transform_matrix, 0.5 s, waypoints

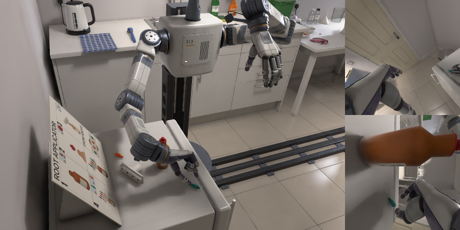R 693 -256 891, 60 39 -70, -53 85 1, 17, tips 15 25 124, 15 69 125, 6 44 74, -10 40 66, -21 39 60. L 625 -17 1226, 0 0 -100, -100 0 0, 96, tips 15 12 123, 21 -106 124, 4 -106 125, -13 -107 122, -28 -104 102. Base. Camera 1301 -581 1638, -76 30 -57, 35 94 3
right matrix: -0.602 -0.532 0.596 0.693 -0.365 0.847 0.387 -0.256 -0.710 0.015 -0.704 0.891; gripper: 0.017; thumb: 0.015 0.025 0.124; index: 0.015 0.069 0.125; middle: 0.006 0.044 0.074; ring: -0.010 0.040 0.066; little: -0.021 0.039 0.060
left matrix: 0.001 -1.000 0.000 0.625 -1.000 -0.001 0.000 -0.017 0.000 0.000 -1.000 1.226; gripper: 0.096; thumb: 0.015 0.012 0.123; index: 0.021 -0.106 0.124; middle: 0.004 -0.106 0.125; ring: -0.013 -0.107 0.122; little: -0.028 -0.104 0.102
base: 0.000 0.000 0.000

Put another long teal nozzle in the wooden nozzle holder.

right matrix: -0.569 -0.554 0.608 0.704 -0.382 0.833 0.401 -0.249 -0.728 -0.004 -0.685 0.864; thumb: 0.015 0.024 0.124; index: 0.015 0.070 0.125; ring: -0.010 0.040 0.065
